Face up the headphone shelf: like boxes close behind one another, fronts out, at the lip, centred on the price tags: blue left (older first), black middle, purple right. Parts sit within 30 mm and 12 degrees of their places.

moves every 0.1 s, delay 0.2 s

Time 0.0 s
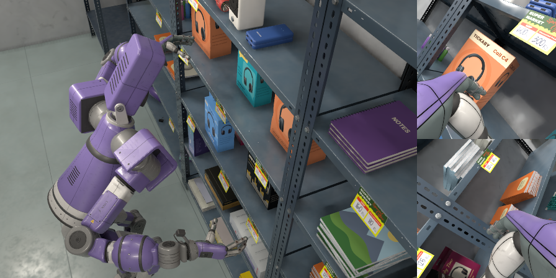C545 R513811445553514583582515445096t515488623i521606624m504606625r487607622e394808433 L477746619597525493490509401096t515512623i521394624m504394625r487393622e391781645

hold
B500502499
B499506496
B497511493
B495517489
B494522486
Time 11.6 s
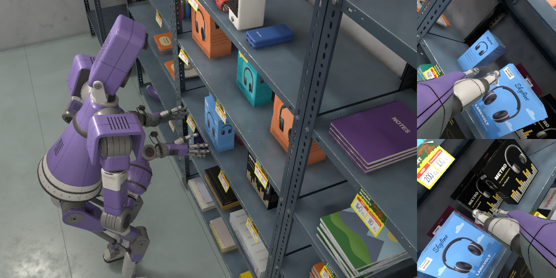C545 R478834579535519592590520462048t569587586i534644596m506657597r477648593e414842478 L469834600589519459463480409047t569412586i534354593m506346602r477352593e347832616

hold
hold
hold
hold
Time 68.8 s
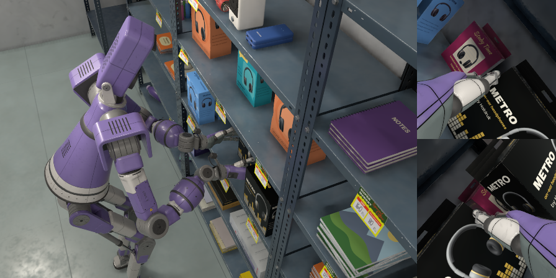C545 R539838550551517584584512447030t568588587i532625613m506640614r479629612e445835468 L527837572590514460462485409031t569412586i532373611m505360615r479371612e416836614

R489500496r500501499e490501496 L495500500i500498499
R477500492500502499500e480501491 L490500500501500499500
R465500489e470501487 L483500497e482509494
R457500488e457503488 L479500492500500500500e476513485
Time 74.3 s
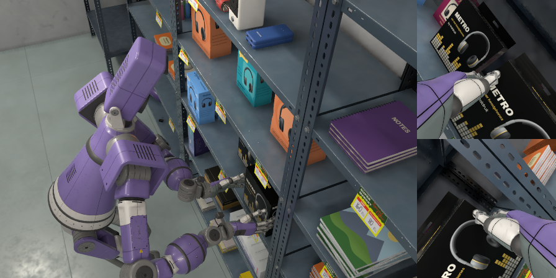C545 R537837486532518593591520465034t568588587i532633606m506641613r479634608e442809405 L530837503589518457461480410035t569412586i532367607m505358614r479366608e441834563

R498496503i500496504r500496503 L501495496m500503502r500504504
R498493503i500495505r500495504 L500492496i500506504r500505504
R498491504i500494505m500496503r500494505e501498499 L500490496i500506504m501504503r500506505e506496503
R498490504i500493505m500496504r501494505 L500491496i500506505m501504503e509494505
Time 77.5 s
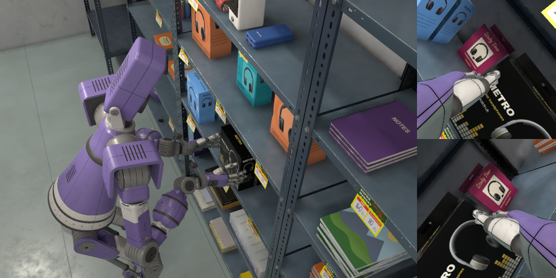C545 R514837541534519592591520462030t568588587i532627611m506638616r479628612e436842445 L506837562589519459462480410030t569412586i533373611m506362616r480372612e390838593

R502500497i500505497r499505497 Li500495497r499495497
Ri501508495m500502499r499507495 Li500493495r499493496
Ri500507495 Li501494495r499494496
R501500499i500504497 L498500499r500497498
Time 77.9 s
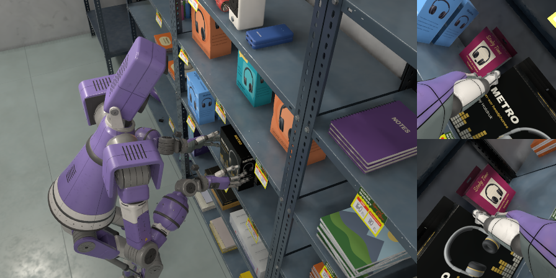C545 R516838539535519592590520462030t568588587i532625613m506640615r479628613e436841444 L505838564589519459463480409030t569412586i532374612m506360615r479373613e388837594

R507500494 L488500497i500498499
R513500489 L478500492
R519500486 L477499483500499499500
R523500484 L481499473e487505480
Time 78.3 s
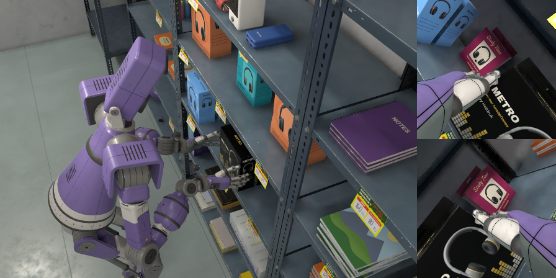C545 R518838537535519592590520462033t568588587i532631609m506641614r479632609e438840442 L502838564589520459463480409033t569412586i532369608m506360614r479368610e384837593

R526500483500499500500 L493500462e500511471
R527500483 L505500454e512516461
R527500483 L514500450e521516455
R526500484 L518500448499500500500e526513454
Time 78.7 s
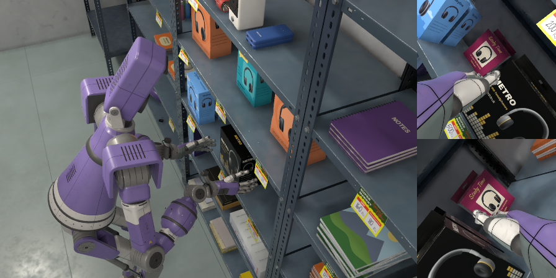C545 R527837530534519592591520463033t568588587i532631609m506641614r479632609e446836435 L496838551590519460464480409033t569412586i532369608m506360614r479368610e382841581

R525500485499500500500 L521500450e528509455
R525500485 L523500450e529506456
R524501486 L524500452500500500500e530503459
R524501486500499500500 L525500454e535500469
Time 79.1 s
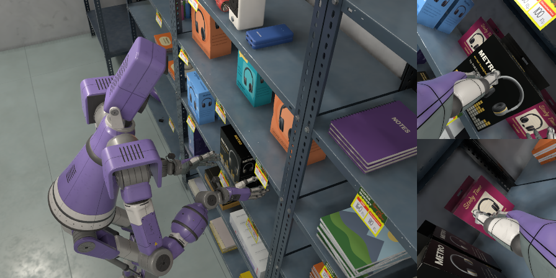C545 R538838523533520592591519463033t568588587i532631609m506641614r479632609e453832430 L503837529590518460464480409033t569412586i532369608m506360614r479368610e392846561

R524500486 L527499459e546497484
R524499486 L529499466500500500500e552494496
R523500487 L532500475e553491500
R523500487 L534501484499500500500e550488504
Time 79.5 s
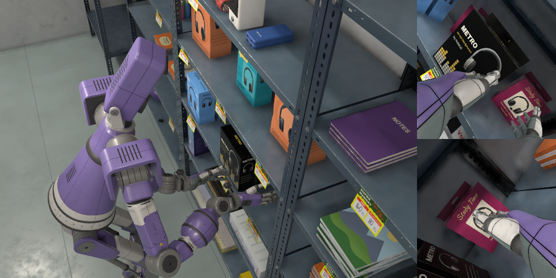C545 R547838517532520593591519464033t568588587i532631609m506641614r479632609e460827426 L513837510590518461464480409033t569412586i532369608m506360614r479368610e410845552

R524500487499500499500 L539500495e552485510
R525500487 L544500504500500501500e553480516
R525500487 L546500511500500501500e551476519
R526500487500500500500 L548500516e550471520
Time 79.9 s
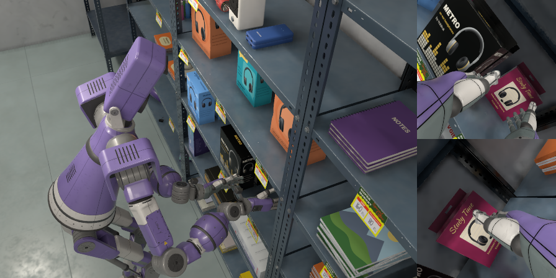C545 R557838511532520592591518464033t568588587i532631609m506641614r479632609e466822424 L528837504591517461465479409033t569412586i532369608m506360614r479368610e431838554

R525501489 L546500518e543470518
R524500491500499500500 L544499520500500500500e532475508
R520500495 L537499519e519484500
R515500497 L526500514e510492496
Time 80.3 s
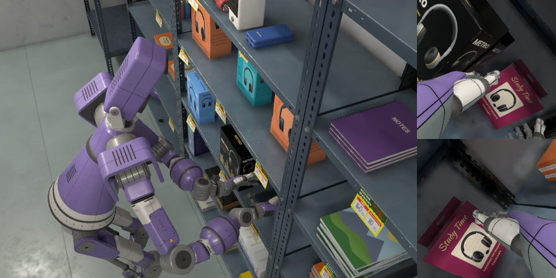C545 R568838505532520593592519464033t568588587i532631609m506641614r479632609e473816423 L548837510591517462465479408033t569412586i532369608m506360614r479368610e450827560

R508499499 L514500508500500501500
hold
hold
hold
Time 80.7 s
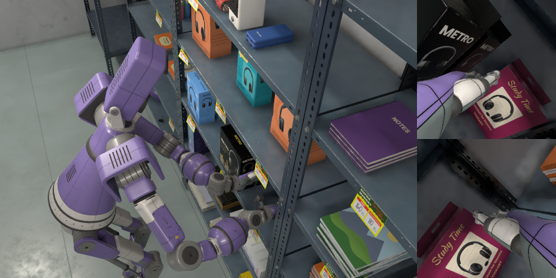C545 R573838504531520593592519465033t568588587i532631609m506641614r479632609e476814424 L558837514591518462466479409033t569412586i532369608m506360614r479368610e452824559

R506500503 L508500505
R512500505 L517500511500499500500
R517500509 L524500517e508492495
R517501512 L525500519e508492494
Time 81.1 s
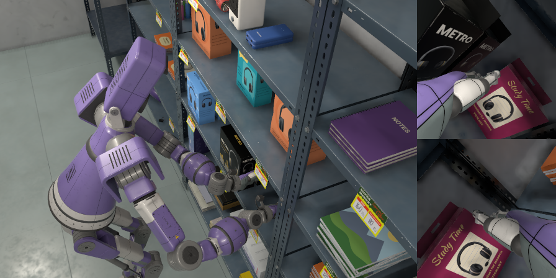C545 R575837504531520593592518465033t568588587i532631609m506641614r479632609e479814425 L560837516591518462466479408033t569412586i532369608m506360614r479368610e454823558

R515500512499500500500 L523500516e508492492
R511500511499499500500 L519500512e507492490
R504500509500498500500 L513500503500501500500e505494490
R497499508501498500500 L507499495500502499500
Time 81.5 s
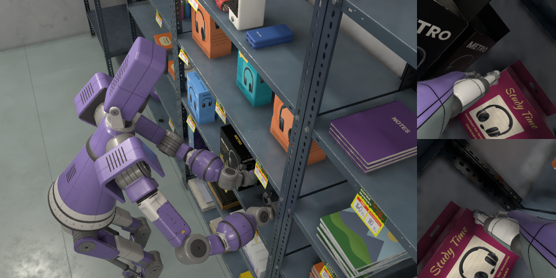C545 R581838509531521593592518465033t568588587i532631609m506641614r479632609e485813431 L571837522591518463466479408033t569412586i532369608m506360614r479368610e457819555

R493500507501498501500 L504500491499503499500
R494499507500498501500 L503500492
R496499506500498500500 L502499493499502500500
R497498505m500498501 L502497495i500503502m499502502
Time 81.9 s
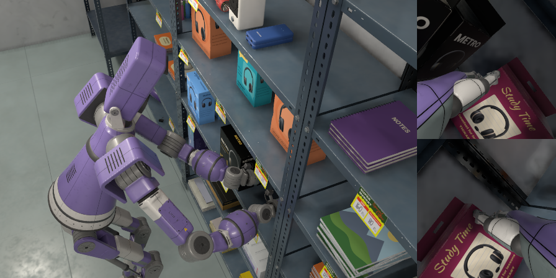C545 R581838512528520594593519468035t568588587i532633607m506642614r479634608e485812431 L574837521590517460464479409034t569412586i532367607m506358613r479366608e458818552

R497495504501498500500i500495504r501496504 L501494496i500504503r499504503
R497492504m500497502 L501491496i500505504m499504503r499505503
R498491504i501494505r501495505 L501490496r500505504e503497505
R497491504i501493505m501496503r501494505 L501490495i500506505m500504503r500506504e504496506
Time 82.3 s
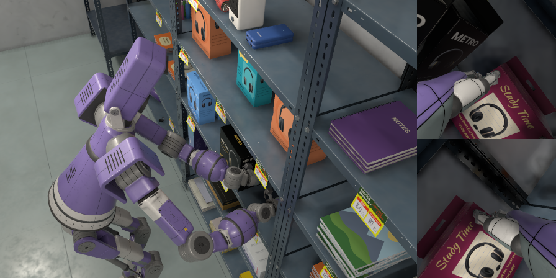C545 R580836512528520594593519468036t568588587i532635606m505642613r478635607e486811430 L574836520590518460464478409036t569412586i532366606m505357613r479365607e458818553

Rr501493505 Lm500504503
Ri500492505r501493505 Li501507505r501506505
Rr501493505 Lm500505504r501506505
Ri500492505m500497503r501493505 L501497495i501508505
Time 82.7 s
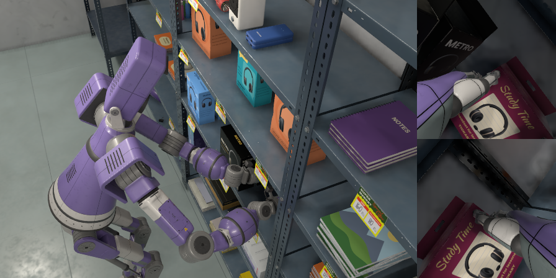C545 R580834512528521594593519468034t568588587i532633607m506641614r479634608e486810430 L574834521590518461465478409035t569412586i532366607m505358613r478366608e459817554

Lr501507505
R497499506i500492506r501493505 L501498494i501507505
Rm500497502 Lm500504503
R495499505r501493505 L500498493
